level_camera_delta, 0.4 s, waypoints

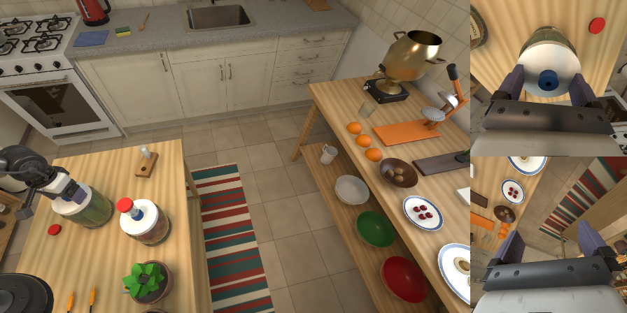R 622 349 51, -1 100 5, -54 4 -84, 94. L -528 598 256, -1 100 -7, -99 0 17, 80. Base. Camera 777, 0 83 56, 100 0 0

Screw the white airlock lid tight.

R501499499 L502506498499517500501 B500500500
